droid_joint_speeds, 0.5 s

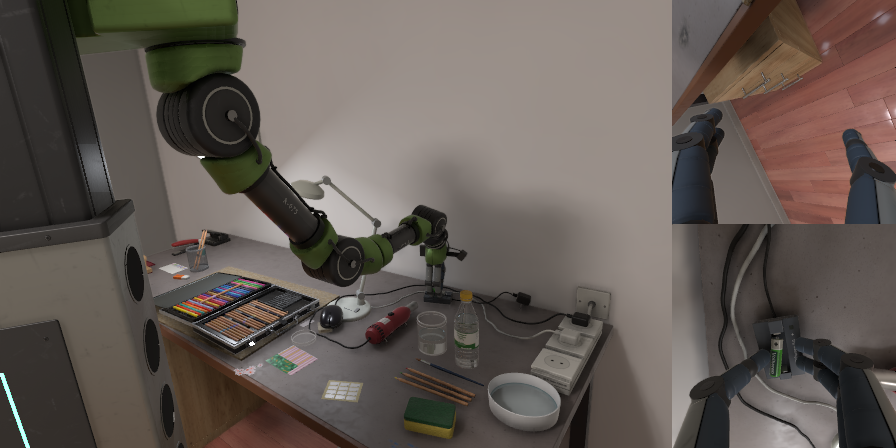R joints 58 31 64 13 -57 158, 430 -751 707, -1 0 -100, -76 65 1, 26, tips 0 -24 145, 12 20 146, -12 20 146. L joints 5 30 63 -1 -104 -6, 689 274 690, 48 0 -88, -88 0 -48, 126, tips 0 75 145, 12 -74 147, -12 -74 147. Torso joints 504. Camera -607 -263 1252, 94 -19 -28, -22 -97 -9

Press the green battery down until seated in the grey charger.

[-0.03, -0.10, 0.16, 0.05, -0.08, -0.07, 0.80, 0.000, 0.002, 0.001, 0.000, 0.000, 0.000, 0.000, 0.000, 0.000, 0.00, 0.00, 0.00, 0.00, 0.00, 0.00, 0.00, 0.000, 0.000, 0.000, 0.000, 0.000, 0.000, 0.000, 0.000, 0.000, 0.000]
